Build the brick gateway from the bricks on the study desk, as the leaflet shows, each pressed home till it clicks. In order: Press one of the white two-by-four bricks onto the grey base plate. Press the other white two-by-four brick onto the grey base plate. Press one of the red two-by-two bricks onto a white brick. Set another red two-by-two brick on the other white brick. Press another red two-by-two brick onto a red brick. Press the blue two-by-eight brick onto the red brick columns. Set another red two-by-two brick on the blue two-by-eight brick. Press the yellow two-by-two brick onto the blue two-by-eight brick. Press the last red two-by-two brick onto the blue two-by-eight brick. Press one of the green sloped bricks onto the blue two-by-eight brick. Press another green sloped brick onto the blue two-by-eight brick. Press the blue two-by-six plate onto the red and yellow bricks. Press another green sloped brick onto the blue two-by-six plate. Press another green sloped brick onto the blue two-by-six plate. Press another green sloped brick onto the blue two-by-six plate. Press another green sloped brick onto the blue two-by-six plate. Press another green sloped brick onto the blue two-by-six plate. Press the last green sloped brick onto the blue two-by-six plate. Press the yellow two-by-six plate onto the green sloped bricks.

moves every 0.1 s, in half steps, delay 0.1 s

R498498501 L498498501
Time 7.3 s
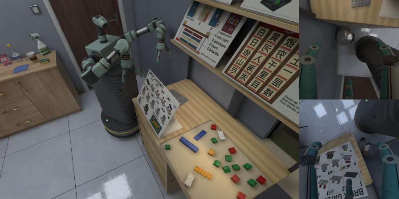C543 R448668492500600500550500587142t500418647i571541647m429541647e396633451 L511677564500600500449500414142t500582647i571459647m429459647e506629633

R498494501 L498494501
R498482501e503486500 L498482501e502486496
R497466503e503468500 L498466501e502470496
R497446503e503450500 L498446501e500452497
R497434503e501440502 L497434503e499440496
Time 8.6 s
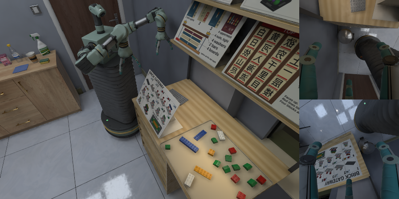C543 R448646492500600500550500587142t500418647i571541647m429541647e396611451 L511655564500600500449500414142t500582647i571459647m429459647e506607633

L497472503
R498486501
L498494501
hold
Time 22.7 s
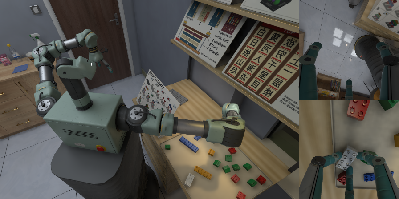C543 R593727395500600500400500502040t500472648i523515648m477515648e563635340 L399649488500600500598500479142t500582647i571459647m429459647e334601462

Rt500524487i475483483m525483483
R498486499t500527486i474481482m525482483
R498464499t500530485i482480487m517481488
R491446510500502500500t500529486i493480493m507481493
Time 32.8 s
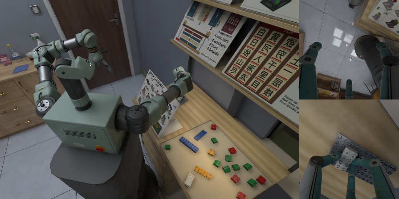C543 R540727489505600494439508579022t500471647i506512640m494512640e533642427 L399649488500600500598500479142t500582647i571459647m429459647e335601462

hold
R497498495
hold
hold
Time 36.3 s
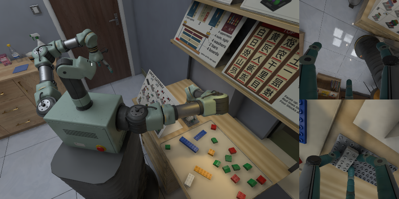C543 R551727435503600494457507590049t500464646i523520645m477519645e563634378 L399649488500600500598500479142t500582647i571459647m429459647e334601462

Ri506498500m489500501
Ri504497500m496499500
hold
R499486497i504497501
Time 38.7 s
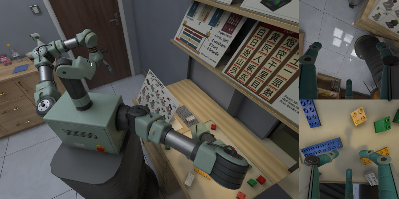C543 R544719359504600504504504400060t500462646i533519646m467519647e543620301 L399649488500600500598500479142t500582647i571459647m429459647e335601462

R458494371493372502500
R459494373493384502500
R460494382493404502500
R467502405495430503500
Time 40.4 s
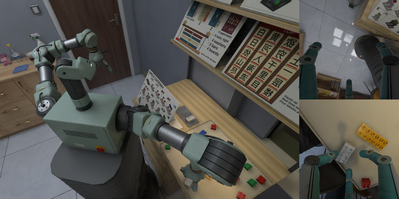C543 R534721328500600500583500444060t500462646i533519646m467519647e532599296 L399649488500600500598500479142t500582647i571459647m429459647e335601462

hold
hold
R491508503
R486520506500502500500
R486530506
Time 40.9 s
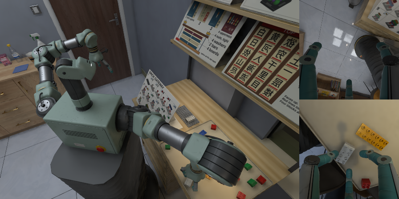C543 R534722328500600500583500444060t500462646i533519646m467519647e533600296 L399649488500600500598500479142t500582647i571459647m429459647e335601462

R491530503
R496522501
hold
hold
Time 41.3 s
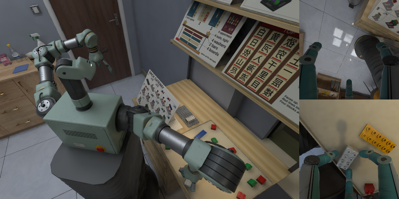C543 R533727329500600500583500444060t500462646i533519646m467519647e534606295 L399649488500600500598500479142t500582647i571459647m429459647e335601462

hold
hold
Rt500508500i493496500m507496500
Rt500512500i490494500m510494500
Rt500512500i490494500m510494500
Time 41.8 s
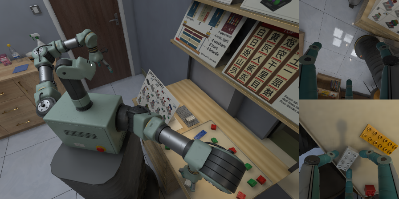C543 R533727329500600500582500443057t500464646i532518646m468518647e534607295 L399649488500600500598500479142t500582647i571459647m429459647e335601462

Rt500512500i490494500m511494500
Rt500505498i495497498m506496497
Rt500514493i484489492m516489491
Rt500523488i475483484m525482483
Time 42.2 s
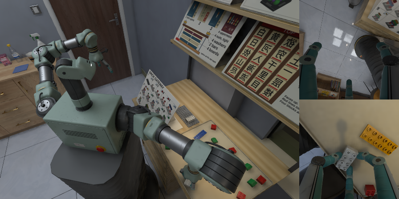C543 R533727330500600500583500443040t500472648i523515647m477515648e534607295 L399649488500600500598500479142t500582647i571459647m429459647e335601462

Rt500526486i477482484m523482484
R499484497t500530486i484482488m516481489
R498462499t500528487i486484489m515483489
R500444513i487484490m513484490
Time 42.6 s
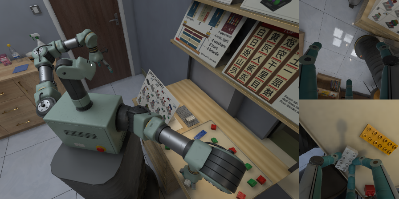C543 R533727329500600500582500443023t500471646i508513640m493513640e534607295 L399649488500600500598500479142t500582647i571459647m429459647e335601462

R506438540500502500500m513483489
R515450576500506500500
R525466617500510500500e555516549
R531482645500514500500e576548563
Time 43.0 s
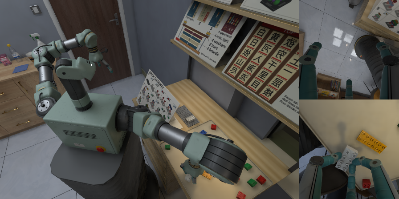C543 R534718335500600500582500442023t500472646i507513641m494513641e534599298 L399649488500600500598500479142t500582647i571459647m429459647e335601462

R534488660500518500500e586568578
R533490664500520500500e587576589
R530492667500522500500e584580599
R526492668501524498500e578584605
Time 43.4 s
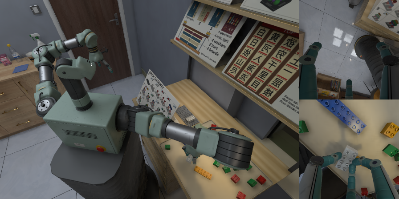C543 R540716359500600499576500435022t500472646i507513641m494513641e547608310 L399649488500600500598500479142t500582647i571459647m429459647e335601462

R521494669501526498500
R517494669501526498500
R512496670500526500500
R506500670502526501500
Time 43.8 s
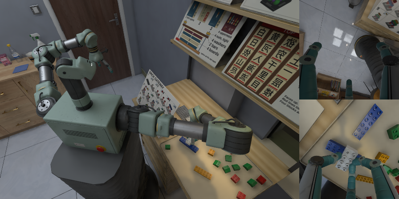C543 R544716386500600499567500425022t500472646i507513641m494513641e559621328 L399649488500600500598500479142t500582647i571459647m429459647e335601462

R500502670503526499500i488483489m512482488
R493504670501524498500
R490504669501522498500
R488504668501520498500e493562659
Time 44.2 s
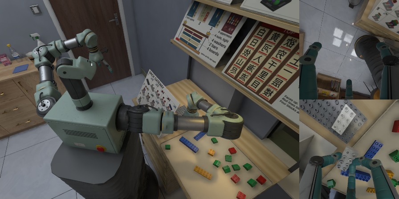C543 R545716414500600499555500417022t500472646i507513641m494513641e564635350 L399649488500600500598500479142t500582647i571459647m429459647e334601462

R487504664501520498500
R489508650501516498500
R490514629501512498500
R491526594
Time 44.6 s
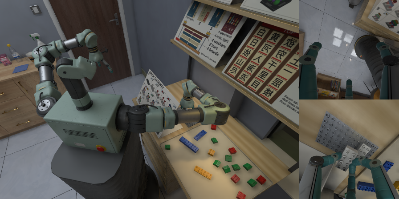C543 R544718441500600499546499411022t500471646i507513641m494513641e563644375 L399649488500600500598500479142t500582647i571459647m429459647e334601462

R493536554
R497536522i489482489m511481488
R498524506
R498510499502500501500
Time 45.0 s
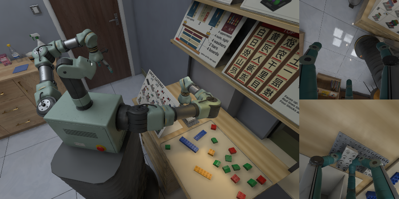C543 R543723453500600499543499410022t500471646i507513641m494513641e559649387 L399649488500600500598500479142t500582647i571459647m429459647e334601462

R498500499
hold
hold
R497498495510502501500
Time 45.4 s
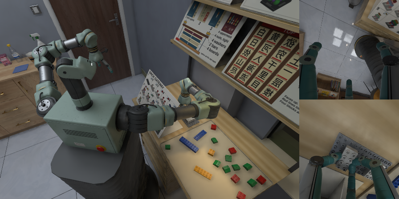C543 R543725454500600499543500410022t500471646i507513641m494513641e559650387 L399649488500600500598500479142t500582647i571459647m429459647e334601462

R498502493516504503500
R498504493516504503500
hold
R498502499
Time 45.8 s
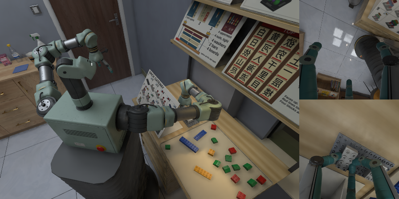C543 R543725453499600505542505409022t500471646i507513641m494513641e560650383 L399649488500600500598500479142t500582647i571459647m429459647e334601462

R498502499
R498502499
R497502497t500528488i490481489m510480488
hold
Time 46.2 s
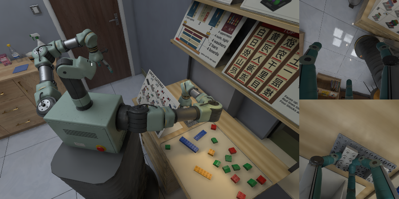C543 R543726453498600507541507409022t500471646i507513641m494513641e560650382 L399649488500600500598500479142t500582647i571459647m429459647e334601462

hold
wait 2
R496508499
R496516499
R496524499
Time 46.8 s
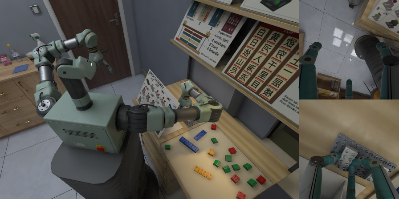C543 R543726453498600508541508409022t500471647i507512640m494512640e560651382 L399649488500600500598500479142t500582647i571459647m429459647e334601462

R496530499
Rt500529487i488485490m511484490
hold
R499510497
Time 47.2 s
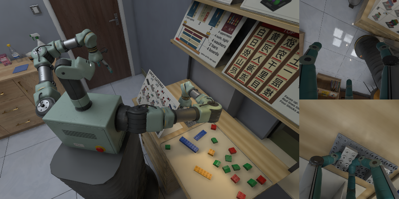C543 R543728453499600509541508409022t500471647i506512640m495512639e560651382 L399649487500600500598500479142t500582647i571459647m429459647e335601462

R499500497
R499498497
hold
hold
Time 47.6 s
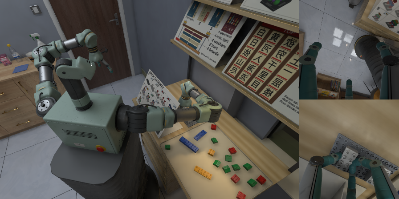C543 R543727454498600508541508409022t500472646i506513640m494514640e560651382 L399650488500600500598500479142t500582647i571459647m429459647e335601462

hold
R497498497t500514495i493492495m507492495
Rt500501500i499500500m501500500
Rt500499500i501501500m499501500
R499494496t500497500i502501500m498501500
R499474496t500497500i503501500m497501500
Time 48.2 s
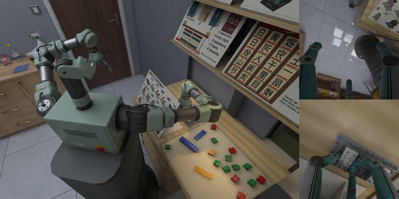C543 R543727454498600508541508409025t500470647i507515641m494515641e560651382 L399649488500600500598500479142t500582647i571459647m429459647e334601462

R503450490t500493500i512504503m487504503
R521446467t500492499i517504504m483504504
R544456434498502499500t500496500i517503505m483502505
R568474400498506499500t500501500i512501503m487501503
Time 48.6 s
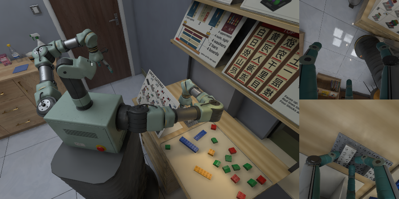C543 R544722452498600507541507409041t500463646i517517643m483517643e561648380 L399649488500600500598500479142t500582647i571459647m429459647e334601462

R585484378498508499500i508500502m492500502
R594490366497510501500
R597492361496512501500
R598494359496512501500m499500500
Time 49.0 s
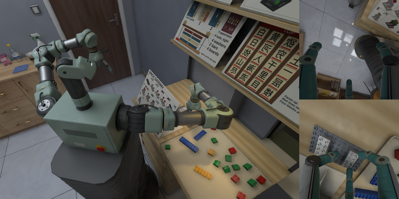C543 R556719435499600506538506408054t500464647i530518646m470518646e564641363 L399649488500600500598500479142t500582647i571459647m429459647e334601462

R598494359496512499500i501500500m499500500
R598494359496512499500
R598492359494514498500
R598492359494514498500
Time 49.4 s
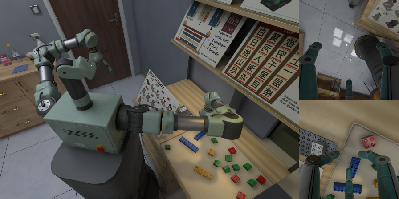C543 R573719412499600504532504405055t500464647i531518647m469518646e564632345 L399649488500600500598500479142t500582647i571459647m429459647e334601462

R600494360496512499500
R597494363496510499500e484468446
R593494368496510499500
R583494380496508499500
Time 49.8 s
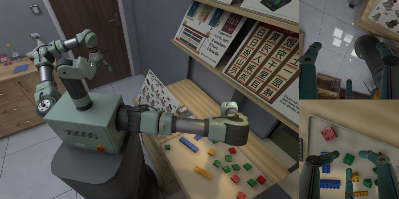C543 R589718390499600502525502403056t500464647i531518647m469518646e561624334 L399649488500600500598500479142t500582647i571459647m429459647e334601462

R571496397498506499500
R549508427
R529518455
R514518477
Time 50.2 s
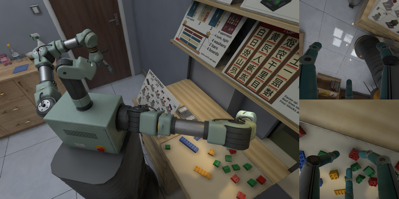C543 R601719372499600501521501402056t500464647i531518647m469518646e560622329 L399649488500600500598500479142t500582647i571459647m429459647e334601462

hold
R499502496
hold
hold
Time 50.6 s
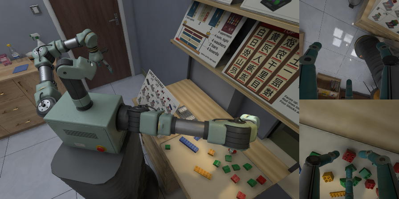C543 R603721370500600500521500402056t500464647i531518647m469518646e560623330 L399649488500600500598500479142t500582647i571459647m429459647e334601462

hold
R496512501500502500500t500501500i499499500m501499500
R493524502500504500500t500509498i488493497m511493497
R493534502t500503500i497498500m502498500
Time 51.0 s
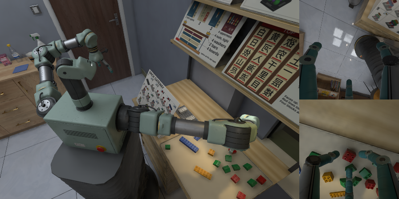C543 R603722370500600500521500402055t500464647i531518647m469518646e560623330 L399649488500600500598500479142t500582647i571459647m429459647e334601462

R496532501t500508498i490494497m510494497
R496520499t500518493i479488490m521488490
Rt500499501i502502501m498502501
Rt500493503i506505503m494505503
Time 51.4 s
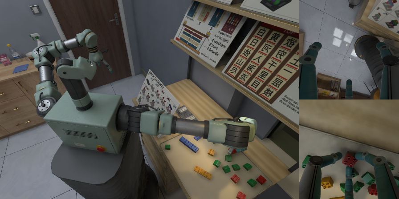C543 R603727370499600500519500402032t500476644i521511644m478511644e561625332 L399649488500600500598500479142t500582647i571459647m429459647e334601462

Rt500490504i507507504m493507504
R498500499t500496501i504504502m496504502
Rt500499500i501501500m499501500
Rt500509500i491495499m508495499
